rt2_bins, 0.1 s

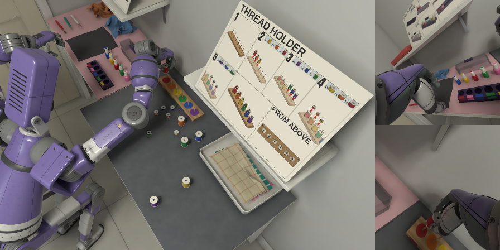R 774 -174 113, 5 -2 -100, 99 -14 5, 22, tips 16 27 124, 21 65 126, 4 64 125, -13 58 122. L 519 245 202, 34 3 -94, -94 -9 -34, 40, tips 15 -19 124, 21 -74 126, 4 -74 125, -13 -74 122. Base. Camera -9 -814 1081, 47 31 -83, 55 -84 0

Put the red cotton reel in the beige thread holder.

0 128 128 126 128 128 128 236 127 128 128 128 128 128 128 128 128 128 128 128 128 128 128 128 128 128 149 128 128 128 128 128 128 128 128 128 128 128 128 128 128 128
